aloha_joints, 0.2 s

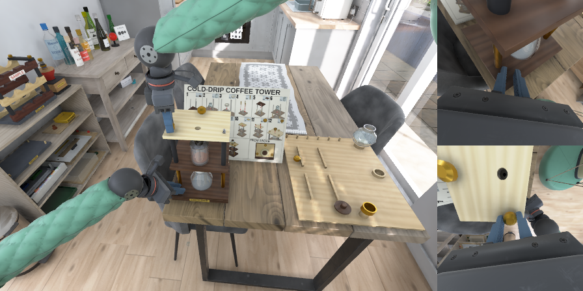R joints 125 15 -121 109 118 -62 163, 657 86 292, 0 0 -100, -100 -8 0, 27. L joints 27 47 -48 128 47 -58 7, 623 86 43, 41 -59 -70, -82 -58 0, 16. Torso joints 644. Base. Camera 144 -5 652, 75 -7 -66, -9 -100 0
[0.468, 0.825, -0.838, 2.241, 0.822, -1.008, 0.122, 0.14, 2.175, 0.256, -2.114, 1.898, 2.056, -1.090, 2.846, 0.25, 0.644, 0.000, 0.000, 0.000]

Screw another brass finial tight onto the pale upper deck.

[0.468, 0.821, -0.844, 2.235, 0.819, -1.015, 0.122, 0.14, 2.175, 0.256, -2.112, 1.897, 2.058, -1.093, 2.846, 0.19, 0.644, 0.000, 0.000, 0.000]
